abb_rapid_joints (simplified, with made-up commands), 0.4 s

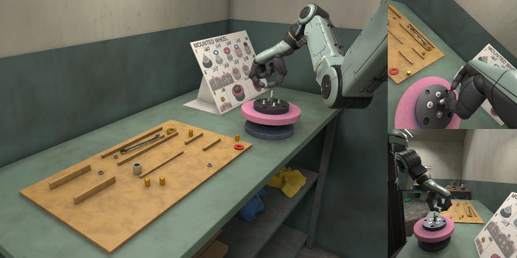R joints 36 38 79 34 -98 -55, 664 -274 149, 0 0 -100, 87 50 0, 0, tips 22 41 129, 24 67 131, 8 54 78, -13 51 69. Torso joints 693. Base. Camera -116 556 493, 75 -52 -41, -57 -83 0
MoveAbsJ [35.9,37.7,78.8,33.7,-97.9,-55.2], v10, fine, tool0;
g_MoveTo 0.3;
Set_thumb [21.8,40.8,129.3];
Set_index [24.5,66.7,131.5];
Set_middle [8.2,53.7,78.4];
Set_ring [-13.5,50.6,69.2];
Set_torso [693.4];
Set_base [0.0,0.0,0.0];

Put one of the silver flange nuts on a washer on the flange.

MoveAbsJ [37.5,38.8,74.7,34.1,-96.4,-59.0], v80, fine, tool0;
g_MoveTo 0.0;
Set_thumb [22.8,45.4,127.0];
Set_index [25.2,62.5,129.2];
Set_middle [8.2,53.2,78.7];
Set_ring [-13.5,50.6,69.7];
